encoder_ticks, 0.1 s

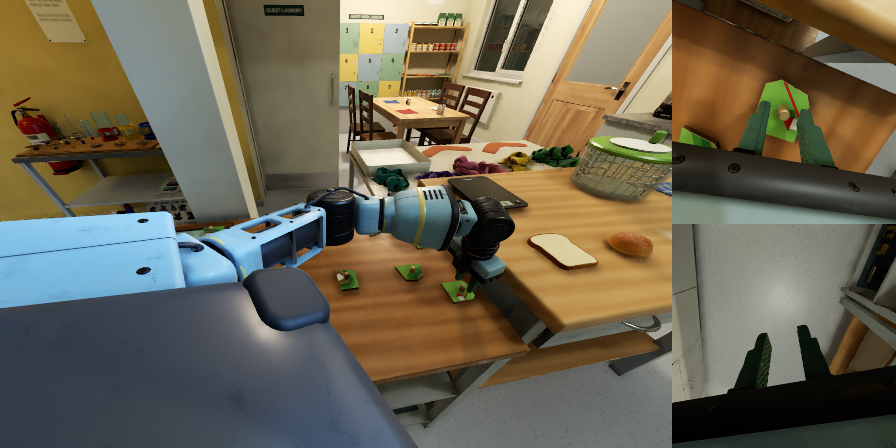R joints 126 76 -76 123 -76 107 -131, 385 -365 241, 0 0 -100, 0 100 0, 30. L joints 101 27 -76 71 70 -82 -154, 646 183 44, 17 -5 -98, -29 -96 0, 30. Torso joints 397. Base. Head 56 38. Camera 166 71 514, 45 65 -61, 83 -56 0
3479,2912,1183,3447,1183,3266,562,30,3200,2358,1187,2860,2845,1110,290,30,397,0,0,2048,2681,2479

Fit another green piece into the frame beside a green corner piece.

3479,2912,1183,3447,1183,3266,563,30,3187,2354,1182,2853,2834,1124,289,0,397,0,0,2048,2680,2479
